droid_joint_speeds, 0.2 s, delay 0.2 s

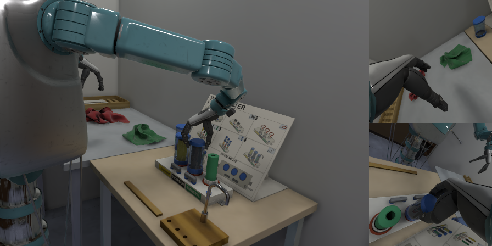R joints 79 51 -97 67 126 -76 -107, 454 -320 136, 0 -1 -100, -37 93 -1, 47, tips 15 15 124, 22 76 125, 4 77 125. L joints 74 61 -77 126 46 -76 68, 459 237 246, 0 0 -100, -100 0 0, 96, tips 15 12 123, 21 -106 124, 4 -106 125. Torso joints 390. Base. Camera -364 -775 480, 81 51 -28, 55 -83 7

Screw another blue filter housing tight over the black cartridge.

[0.24, 0.51, -0.48, 0.93, -0.58, 1.45, 1.97, 0.67, 0.000, 0.000, 0.000, 0.000, 0.000, 0.000, 0.000, 0.000, 0.000, 0.00, 0.00, 0.00, 0.00, 0.00, 0.00, 0.00, 0.00, 0.000, 0.000, 0.000, 0.000, 0.000, 0.000, 0.000, 0.000, 0.000, -0.001, 0.000, 0.000, 0.00]
